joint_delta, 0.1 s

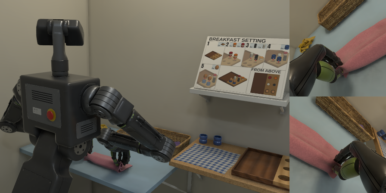R joints 43 27 -94 122 -1 -94 93, 340 -36 42, 9 1 -100, 100 1 9, 4, tips 15 36 123, 21 55 126, 5 55 125, -13 57 122, -29 57 110. L joints 3 50 -49 132 -5 -72 66, 336 185 39, 8 0 -100, -100 1 -8, 5, tips 16 -37 123, 22 -57 126, 3 -56 126, -14 -58 123, -30 -60 110. Torso joints 473. Base. Camera -708 -872 707, 81 53 -23, 55 -83 2

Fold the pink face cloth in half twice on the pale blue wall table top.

R499499500504499495500535t500481501i500519499m499517499r501517500l501515499 L497501499505497497501535t499520501i499481499m501485499r501487499l502485499 B500500500
